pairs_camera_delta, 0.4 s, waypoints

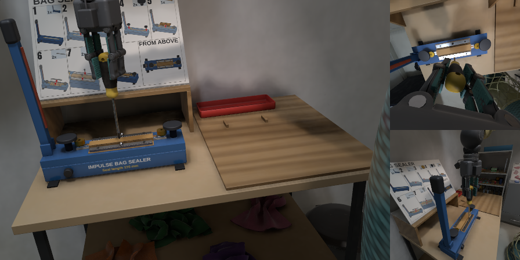R -191 -135 802, 8 91 40, 95 6 -32, 31. Base. Camera 435, -7 -92 -40

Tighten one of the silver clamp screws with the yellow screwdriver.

position x=-3 y=+1 z=+1 rotation rx=-4.4 ry=-50.0 rz=-21.6 grip=-31 | base forward=+0 left=+0 turn_left=+0.0
